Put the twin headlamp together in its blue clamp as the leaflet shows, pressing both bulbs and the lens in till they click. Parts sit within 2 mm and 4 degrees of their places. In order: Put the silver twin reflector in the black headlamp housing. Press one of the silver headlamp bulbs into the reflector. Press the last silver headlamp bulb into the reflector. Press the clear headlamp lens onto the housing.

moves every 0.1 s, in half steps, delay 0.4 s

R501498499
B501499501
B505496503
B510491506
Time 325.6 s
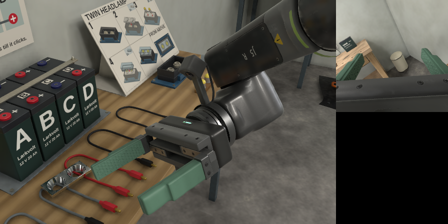C534 R486567313424507436442536573110e543487296

B516486509
B521481512
B525478515
B529474518
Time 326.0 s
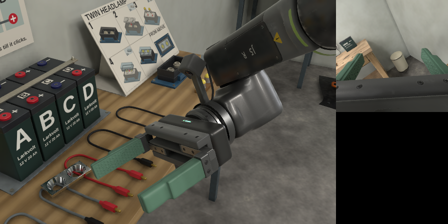C534 R486567314424507435441536573110e543487297

B534470520
B538467523
B542464525
B545461527
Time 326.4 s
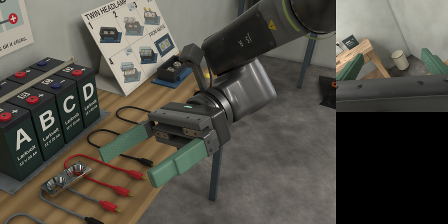C534 R487567323427507432439536570110e545487307

R501500499 B548459528
B551457530
B553455531
B554454532
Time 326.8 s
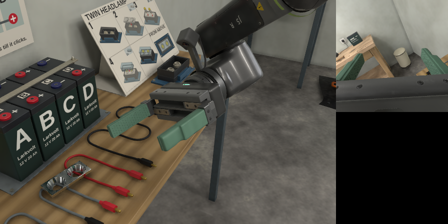C534 R489567338432507427434536566110e548487325

B555453532
B555452533
B555452533
B555453533
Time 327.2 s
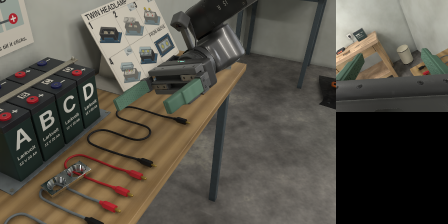C534 R489567360439507421427536558110e549487356

B555454532
B553455531
B551457530
B548459529
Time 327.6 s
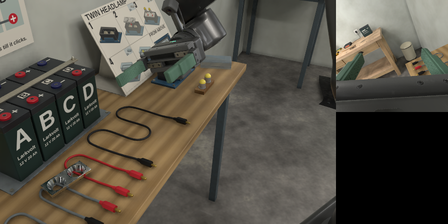C534 R488567379447506416422536552110e548487377

B545461527
B542463525
B539466523
B535470521
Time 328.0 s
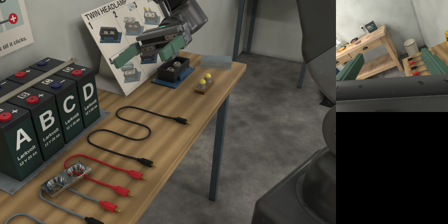C534 R485567398455506411418536544110e545487402

B530474518
B525478515
B521482512
B516486510
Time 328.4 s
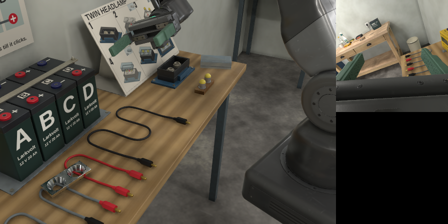C534 R481567414461506408415536538110e540487423

B511490507
B506494504
hold
hold
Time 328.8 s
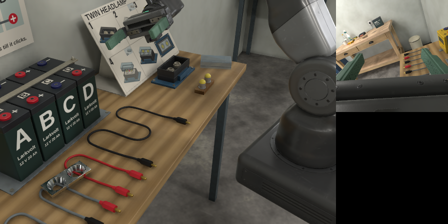C534 R478567423466506406413536534110e536487437

hold
hold
hold
R494512480507502501500
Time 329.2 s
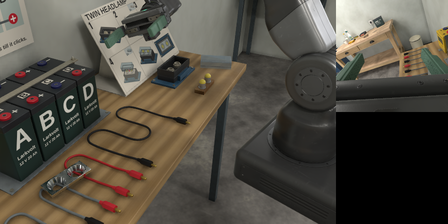C534 R477567424466507406413536534110e535487439

R483526462516504501500
R470550450524506501500
R459572448530508500500
R452584449533508500500
R450586454534508499500
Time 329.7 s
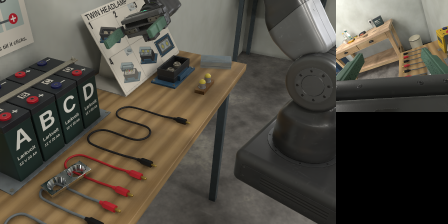C534 R477569423466508406413535535110e535487438

R449586458534508496500
R448586462534510496475
R446588464534510496500
R448588465534510496500
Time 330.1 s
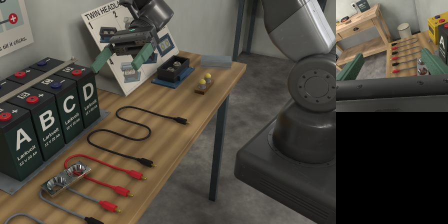C534 R466585411461529413415526547110e528488431

R447586466534510496500
R447584466534510493500
R444584467534508493500
R445580468531508493500
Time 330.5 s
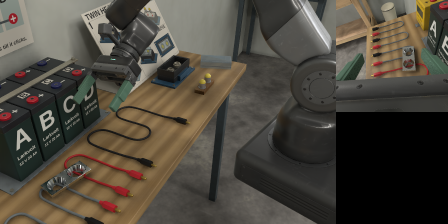C534 R456602404457548423419517556110e520491426

R455564475525508493500
R471544481520506497500
R487522491510504498500
hold
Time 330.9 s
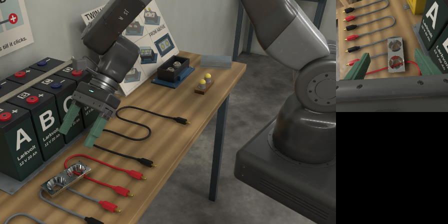C534 R442623396456569442423505564085e506499413

hold
hold
hold
hold
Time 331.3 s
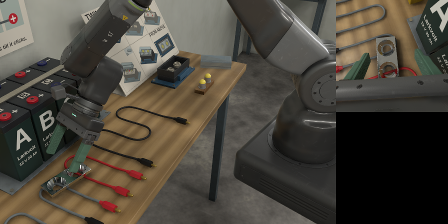C534 R436632392457576452426500567085e502502409

hold
R506498500
hold
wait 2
R505504491503498500483
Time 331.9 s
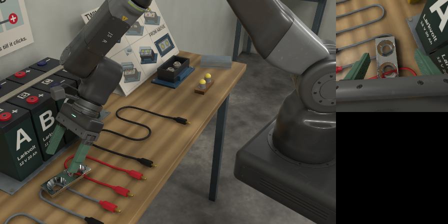C534 R436632392457576452426500567085e502502409

R509512484
R511522483500496500500
R508526488
R504524493500496500500
R501518496
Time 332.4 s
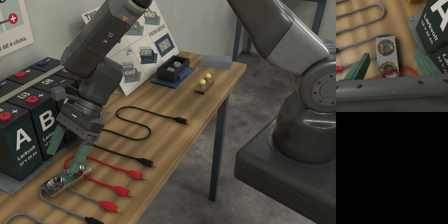C534 R437633391457577452425500566085e502503407

R501514499
R500510500
hold
R503500500
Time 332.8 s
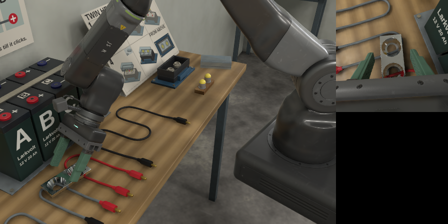C534 R438638389459577451424500565068e499506407

hold
hold
R503498500499500501473
hold
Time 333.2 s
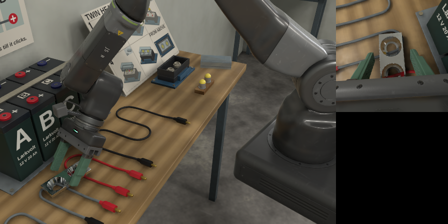C534 R437640389459577451424500564068e497508407

R501498501500500500500
hold
hold
hold
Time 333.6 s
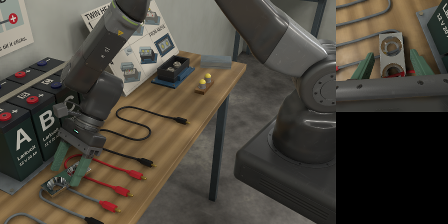C534 R438640388458577451424500564068e497508408

R503498500500500500493
R503498500500500500504
hold
hold
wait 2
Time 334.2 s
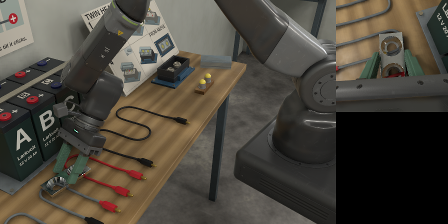C534 R438641389459577451424500564047e497508408

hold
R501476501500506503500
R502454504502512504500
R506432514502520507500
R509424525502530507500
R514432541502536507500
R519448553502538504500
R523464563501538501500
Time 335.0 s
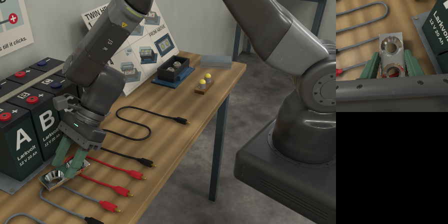C534 R438632390452576455429497571047e503501407

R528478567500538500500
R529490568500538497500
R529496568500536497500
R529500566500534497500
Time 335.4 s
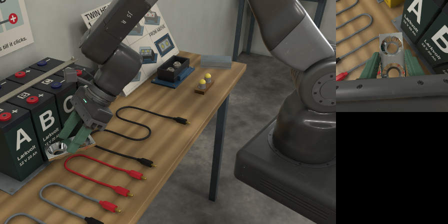C534 R441621399441575469449495586047e513492407

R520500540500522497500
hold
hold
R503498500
